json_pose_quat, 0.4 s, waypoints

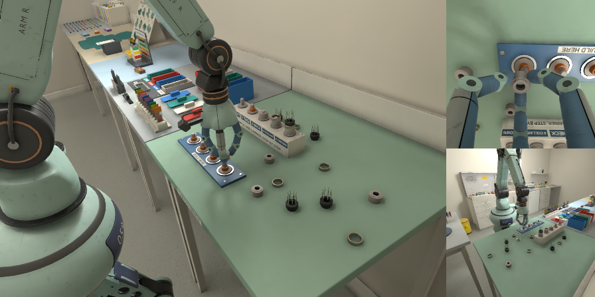R 354 76 69, 0 0 -100, 21 98 0, 22, tips 0 -19 146, 16 9 146, -18 10 146. Base. Camera 259 -559 497, 13 83 -54, 97 -22 -11
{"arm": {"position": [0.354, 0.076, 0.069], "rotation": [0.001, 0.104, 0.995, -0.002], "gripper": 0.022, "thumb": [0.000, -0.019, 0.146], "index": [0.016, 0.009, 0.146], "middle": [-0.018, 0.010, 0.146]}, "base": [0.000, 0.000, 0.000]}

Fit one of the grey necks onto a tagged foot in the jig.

{"arm": {"position": [0.353, 0.082, 0.070], "rotation": [0.002, 0.110, 0.994, 0.000], "gripper": 0.007, "thumb": [0.000, -0.010, 0.142], "index": [0.005, 0.003, 0.141], "middle": [-0.006, 0.004, 0.141]}}
